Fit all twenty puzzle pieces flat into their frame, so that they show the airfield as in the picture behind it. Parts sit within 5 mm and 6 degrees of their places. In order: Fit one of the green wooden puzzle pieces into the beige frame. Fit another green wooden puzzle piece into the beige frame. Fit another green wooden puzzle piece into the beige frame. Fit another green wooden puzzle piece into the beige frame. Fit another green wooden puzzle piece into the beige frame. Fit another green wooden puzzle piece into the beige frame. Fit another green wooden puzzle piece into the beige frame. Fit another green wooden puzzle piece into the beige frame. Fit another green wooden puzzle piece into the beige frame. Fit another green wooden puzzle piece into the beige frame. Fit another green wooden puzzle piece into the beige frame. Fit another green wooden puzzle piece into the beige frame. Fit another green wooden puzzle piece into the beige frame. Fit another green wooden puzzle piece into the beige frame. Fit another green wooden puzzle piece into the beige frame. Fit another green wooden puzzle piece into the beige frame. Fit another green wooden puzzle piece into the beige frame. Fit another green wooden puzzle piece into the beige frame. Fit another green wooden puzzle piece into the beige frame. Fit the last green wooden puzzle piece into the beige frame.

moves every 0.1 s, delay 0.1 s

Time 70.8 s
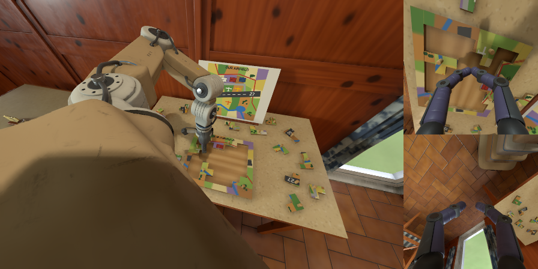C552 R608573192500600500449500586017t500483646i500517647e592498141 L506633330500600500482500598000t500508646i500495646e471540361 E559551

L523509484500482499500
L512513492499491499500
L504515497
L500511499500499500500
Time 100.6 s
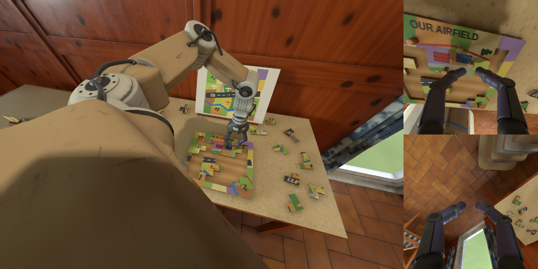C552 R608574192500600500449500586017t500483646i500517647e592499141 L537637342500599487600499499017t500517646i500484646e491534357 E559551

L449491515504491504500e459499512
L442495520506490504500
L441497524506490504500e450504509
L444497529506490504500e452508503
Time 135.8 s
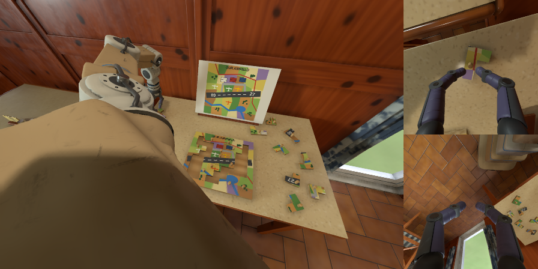C552 R608573192500600500449500586017t500483646i500517647e593499141 L432639409488599505543500590018t500517646i500483646e440545356 E559551

hold
hold
L500499499
hold
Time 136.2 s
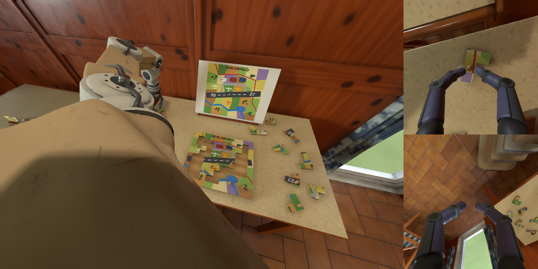C552 R608573192500600500449500586017t500483646i500517647e593499141 L432639410488599506544500590018t500517646i500483646e440545356 E559551

L500502497
L502509494
L502512494
L501511496
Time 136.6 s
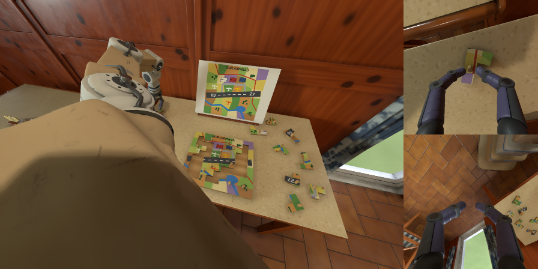C552 R608573192500600500449500586017t500483646i500517647e593499141 L433643408487599506544500590018t500517646i500483646e440546356 E559551

L500508498
L500505499
L499502499
L500500499
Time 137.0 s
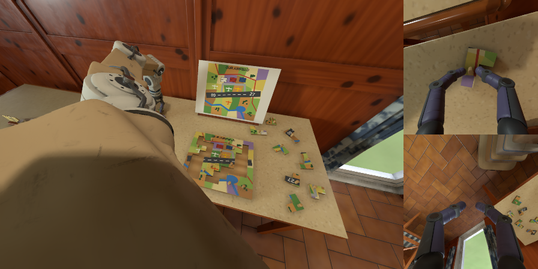C552 R608573192500600500449500586017t500483646i500517647e593499141 L433646408487599506543500590018t500517646i500483646e441548356 E559551

hold
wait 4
L500498498
hold
hold
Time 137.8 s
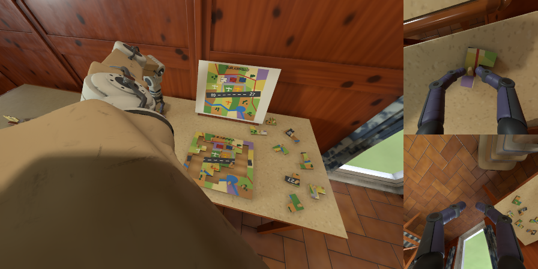C552 R608573192500600500449500586017t500483646i500517647e593499141 L433646408487599506544500590018t500517646i500483646e441548356 E559551

L500498498t500494500i500504501
hold
Lt500494499i500504500
Lt500494500i500506500
L500498499t500498499i500503499
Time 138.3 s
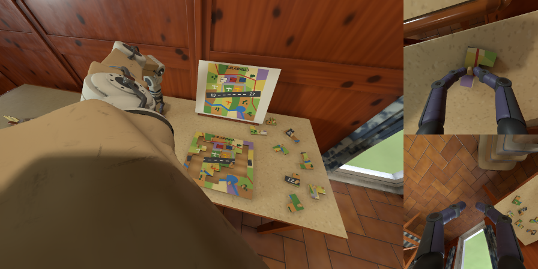C552 R608573192500600500449500586017t500483646i500517647e593499141 L433646408487599506544500590010t500512646i500486647e441548356 E559551

Lt500495498i500509497
Lt500491495i500515493
Lt500488495i500517492
L500496498t500489495
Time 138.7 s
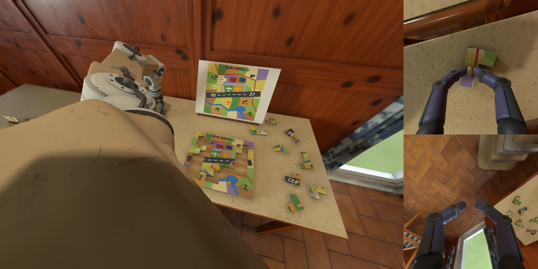C552 R608573192500600500449500586017t500483646i500517647e593499141 L433646408487599506544500590007t500511646i500488647e441548356 E559551

L500486498t500489495
L501476498500499500500
L506472494500496500500
L516474489500492500500
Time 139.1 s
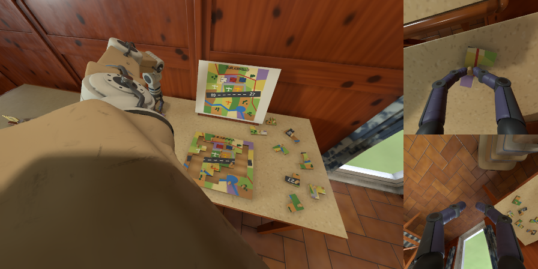C552 R608573192500600500449500586017t500483646i500517647e593499141 L434638407487599506541499591007t500511646i500488646e437543355 E559551

L531481480499485500500
L545488473499479500500
L552493469500475500500
L554496467500474500500
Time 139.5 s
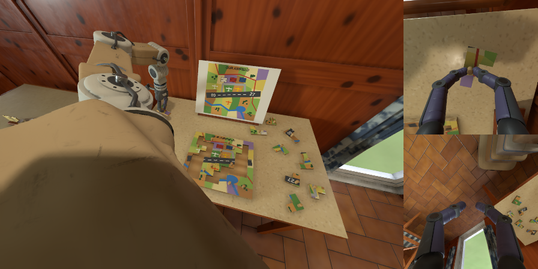C552 R608573192500600500449500586017t500483646i500517647e593499141 L449633399486599503519499598007t500511646i500488646e436540355 E559551

L553497468499474500500
L555498467499473500500
L554499467499474500500
L554499467499474499500
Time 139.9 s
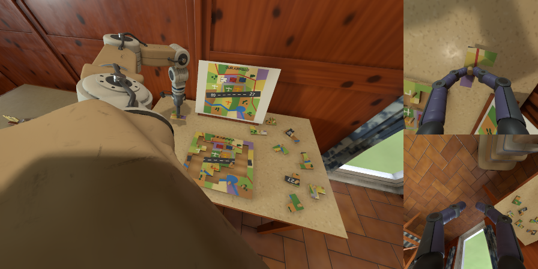C552 R608573192500600500449500586017t500483646i500517647e593499141 L472632386486599498479499598007t500511646i500488646e445544358 E559551

L554499467499473499500
L554498467499473500500e540497507
L554498467499474500500e542494505
L553498468500474500500e542492502
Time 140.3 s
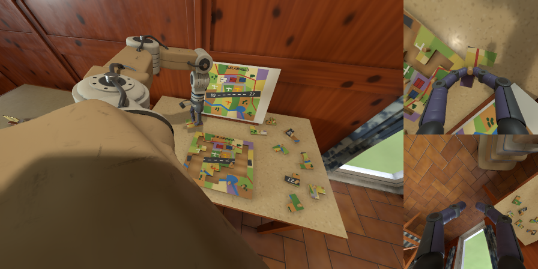C552 R608573192500600500449500586017t500483646i500517647e593498141 L499632370489599492440499580007t500511646i500488646e461543361 E559551

L554499467500473500500e545489499
L553498468500473499500e545489497
L553498468500474499500e546489493
L553499468499474499500e546495490
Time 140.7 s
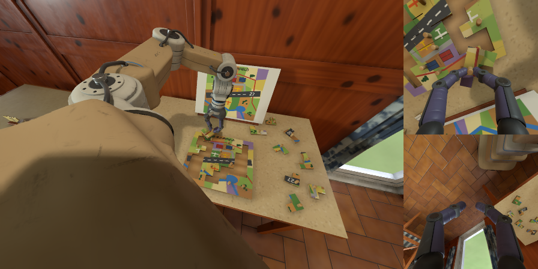C552 R608573192500600500449500586017t500483646i500517647e592498141 L523632356493599489413499550007t500511646i500488646e480538360 E559551

L553499468500473499500e544502487
L552500468500474500500
L547501470500476499500
L539503475500480499500
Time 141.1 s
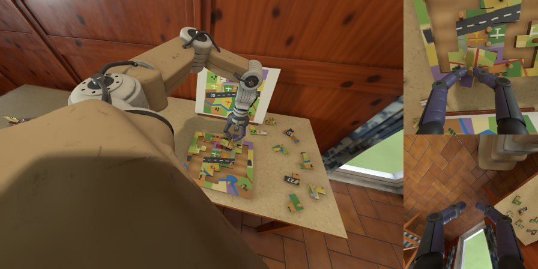C552 R608574192500600500449500586017t500483646i500517647e592499141 L543633344497599487402499518007t500511646i500488646e498541353 E559551

L527507483500486499500
L516512489500491499500
L507514495500496499500
L501514499
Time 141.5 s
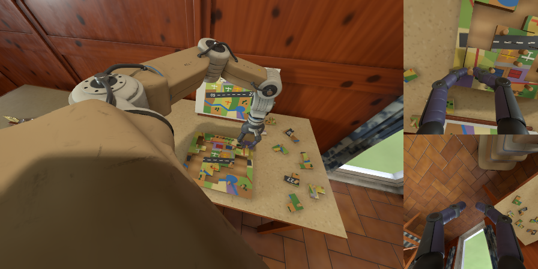C552 R608574192500600500449500586017t500483646i500517647e592499141 L554637338500599486400499499007t500511646i500488646e506545348 E559551

L498508500
hold
L499499500
hold
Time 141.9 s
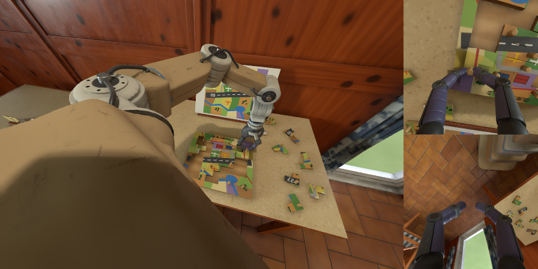C552 R608573192500600500449500586017t500483646i500517647e592499141 L554641338500599486400500499007t500511646i500488646e506547348 E559551

hold
L498500500
L497502501500499499500
L497503501
L498502499
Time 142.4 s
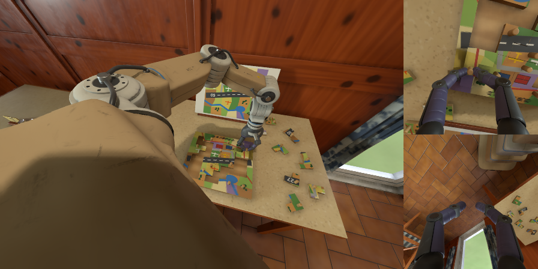C552 R608573192500600500449500586017t500483646i500517647e592499141 L554642338501599486400501498007t500511646i500488646e505548349 E559551

L499502499
L499502499
L499501499
hold
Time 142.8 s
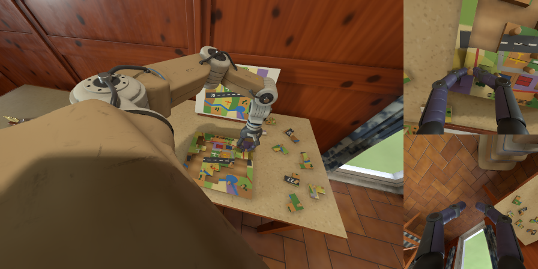C552 R608574192500600500449500586017t500483646i500517647e592499141 L554643338501599486400501498007t500511646i500488646e505549348 E559551

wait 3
L499499500
L498499501
hold
hold
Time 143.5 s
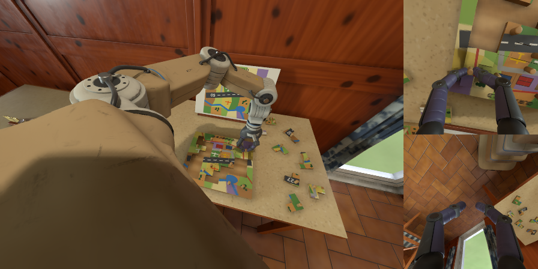C552 R608573192500600500449500586017t500483646i500517647e592499141 L554643338501599486400501498007t500511646i500488646e505549348 E559551

hold
L500501500501500500500
L500503501501500501500
L499503500
hold
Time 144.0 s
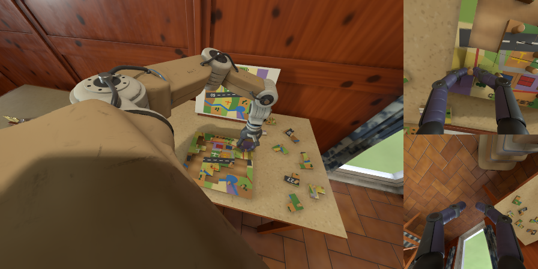C552 R608574192500600500449500586017t500483646i500517647e592499141 L554645338500599487400500498007t500511646i500488646e506549347 E559551

L499500500
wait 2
Lt500492497i500512495
Lt500497499i500504499
Lt500501500i500499500
Lt500503500i500497500
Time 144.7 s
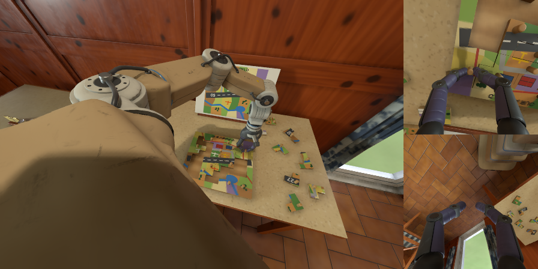C552 R608574192500600500449500586017t500483646i500517647e592499141 L554645339500599487400500498009t500512646i500487647e507549347 E559551

Lt500504500i500495500
Li500496500
Lt500503500
Lt500503500i500497500
hold
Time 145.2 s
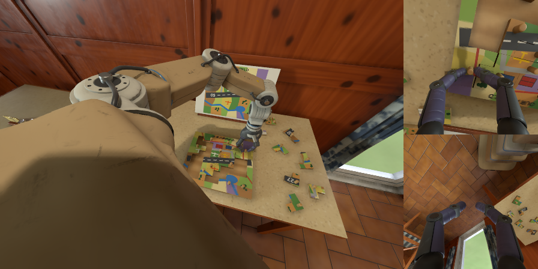C552 R608574192500600500449500586017t500483646i500517647e592499141 L554645339500599487400500498015t500515646i500484646e506549347 E559551

Lt500502500
L499497499
L499487499
L498473499i500501500
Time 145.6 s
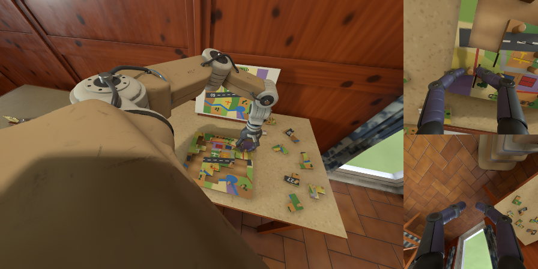C552 R608574192500600500449500586017t500483646i500517647e592499141 L554641338500599487400500498019t500517646i500482646e506548348 E559551

L492456500501500500500e492473510
L484446501e485460513
L470453501502500500500e474459516
L458470501503500501500e467472516
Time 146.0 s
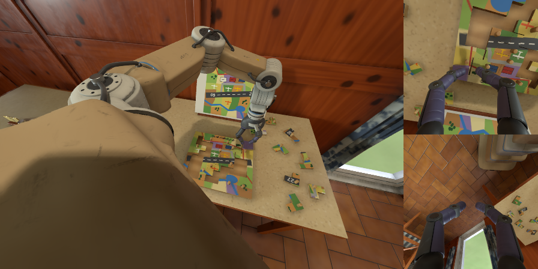C552 R608573192500600500449500586017t500483646i500517647e592499141 L547624339501599490400501498018t500517646i500483646e498534354 E559551

L451481502503500501500e464481513
L449487503503500501500e461486512
L449491503503500501500e460492510
L450493502504500501500e462497507
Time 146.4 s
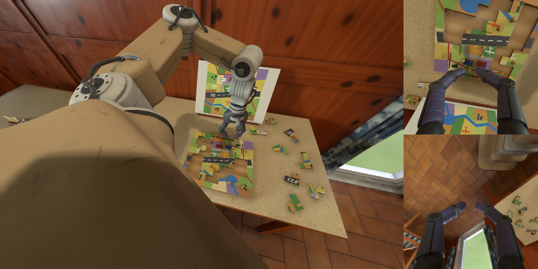C552 R608574192500600500449500586017t500483646i500517647e592499141 L524618340501600496400501498018t500517646i500483646e480527360 E559551

L455495501503500501500e464500505
L462496501502500501500
L472496501502500501500
L483497500
